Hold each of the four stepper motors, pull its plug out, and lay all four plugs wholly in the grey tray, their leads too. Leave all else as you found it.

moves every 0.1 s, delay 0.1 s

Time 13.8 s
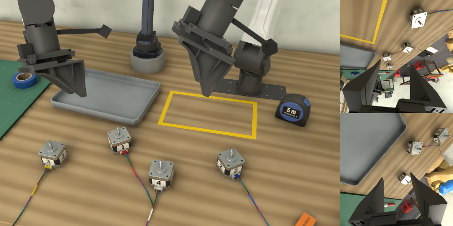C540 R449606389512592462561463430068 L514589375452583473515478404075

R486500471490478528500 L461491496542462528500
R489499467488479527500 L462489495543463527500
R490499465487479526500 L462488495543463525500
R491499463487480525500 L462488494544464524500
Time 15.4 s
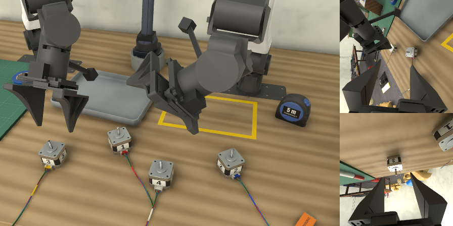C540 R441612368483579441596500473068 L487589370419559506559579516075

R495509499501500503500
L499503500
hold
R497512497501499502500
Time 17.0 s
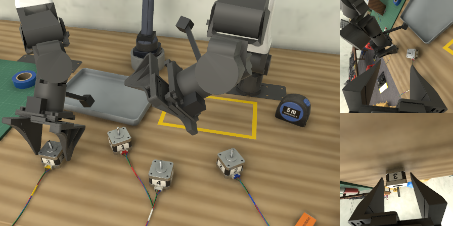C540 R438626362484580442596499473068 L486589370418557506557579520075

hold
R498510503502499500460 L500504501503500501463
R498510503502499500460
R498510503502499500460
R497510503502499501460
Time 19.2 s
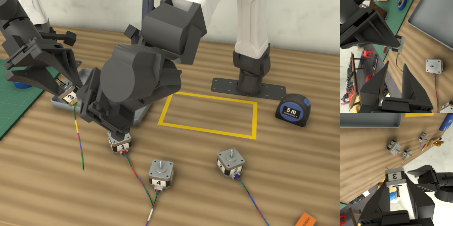C540 R452596378555566449579438506041 L460591369420557518559579513038

hold
hold
hold
hold
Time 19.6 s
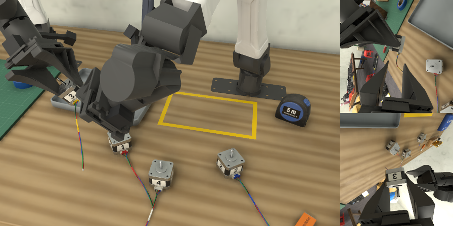C540 R452596378556565448578438506041 L460591369420557518559579513038

L494507499499499499500
L492507500497498501500
L488507501496497503500
L486509503495497504500
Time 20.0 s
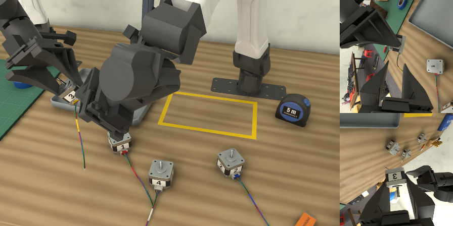C540 R452596378556565448578438506041 L459591369419557517559580512038

L485516505496497502500
L483520504497498501500
L484517502
L486516501
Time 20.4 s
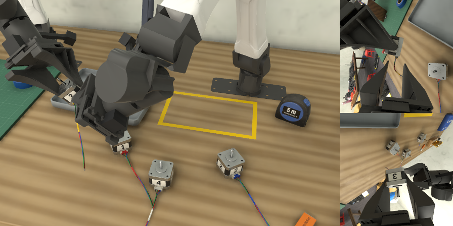C540 R452596378556565448578438506041 L456595371419556516558581512038

L489515500
L491515500
L493514500
L494512500
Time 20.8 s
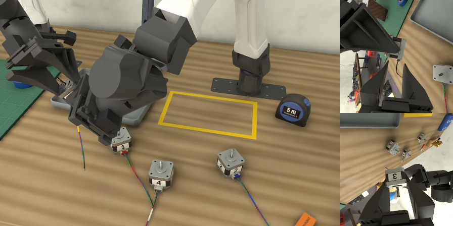C540 R452596378556565448578438506041 L454595371417555514556582510038

hold
hold
hold
L498511499501499498462
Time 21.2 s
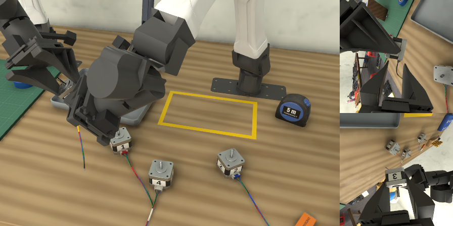C540 R452596378556565448578438506041 L453596371417555514556582510038

hold
hold
hold
hold
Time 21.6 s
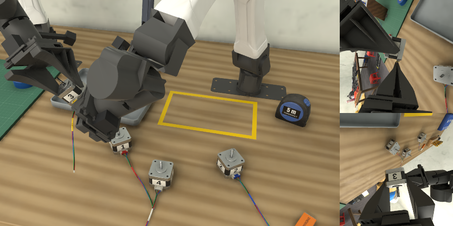C540 R452596378555565448578438506041 L453596371418555514556582510001

hold
hold
hold
hold
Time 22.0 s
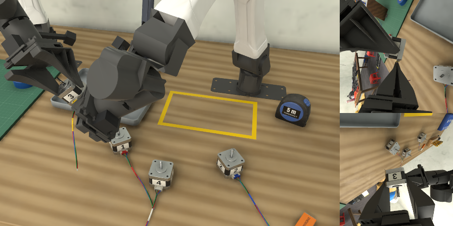C540 R452596378555565448578438506041 L453596371418555514556582510001

hold
hold
R506484505498497495500 L498499487496496500500
R508485514502495495500 L499490474491493501500
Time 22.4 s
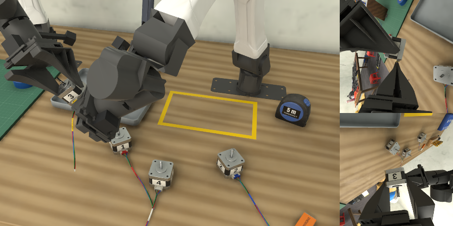C540 R452596378555565448578438506041 L453596371418555514556582510001

R510484523506493494500 L500485462487490502500
R512484532510492494500 L500481453484487502500
R512483541514491493500 L501477444481484502500
R513484548518490493500 L503474436478482502500
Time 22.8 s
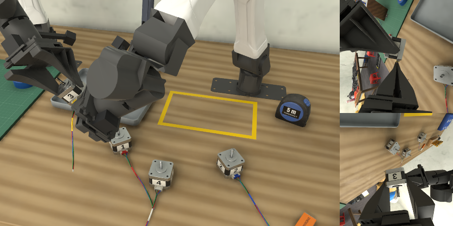C540 R452595378556565449578438506041 L453596370418555512556582510001

R515486555520489492500 L505474430477480501500
R517489560522488492500 L506475426476478501500
R517490556 L506476430477479502500
R512488534512493493500
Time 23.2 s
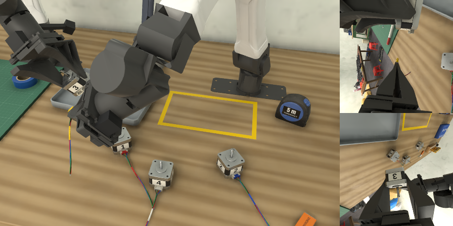C540 R454595389560572464577436502041 L455592355417556493555583507001

hold
hold
hold
hold
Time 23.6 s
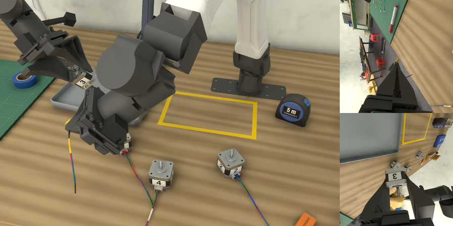C540 R455596393561573470577436499041 L455592352418556487556583505001

hold
hold
hold
hold
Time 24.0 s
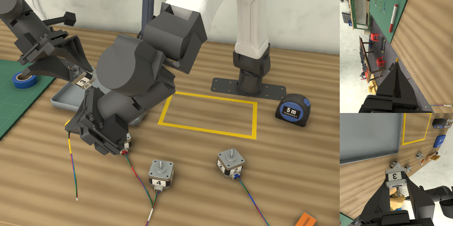C540 R455596393561573470577436498041 L455592352418556487556583505001

hold
hold
hold
hold
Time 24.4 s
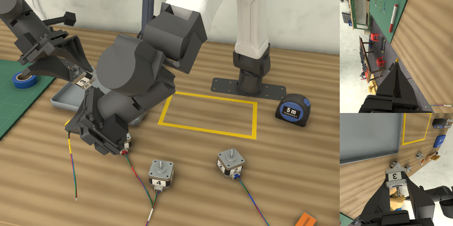C540 R455596393561573470577436498041 L455592352418556487556583505001

hold
hold
hold
hold
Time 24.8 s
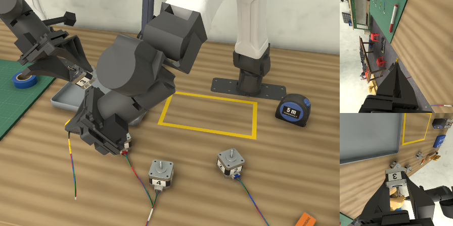C540 R455596393561573470577436498041 L455592352418556487556583505001

hold
hold
R500491482493504504500 L507491510493508501500
R492499463489510513500 L516496526489517499500
R481507444485517524500 L525497542482527499500
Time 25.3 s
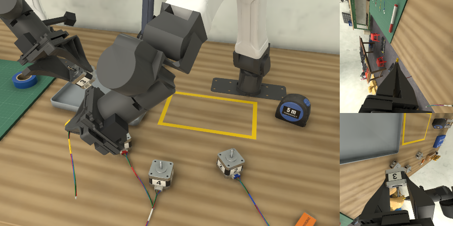C540 R455596393561574470577436498041 L455592352418556486556583504001

R471513428481523534500 L535496559477536498500
R464516416478528540500 L543496569472543497500
R461516412475530543500 L546495572469546498500
R464518413475529541500 L547494573466548498500
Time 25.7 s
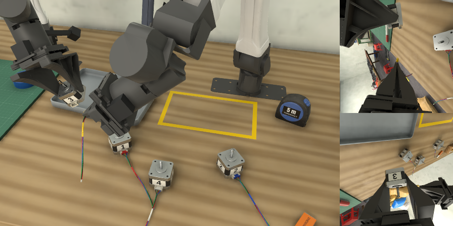C540 R448603379530584455592462490041 L464591364418557498555578471001

R470520419475526537500 L545495573465548498500
R476531434479521531500 L539500572464547496500
R482541450484516524500 L531505569463545494500
R488541465488511516500 L520510568463543494500
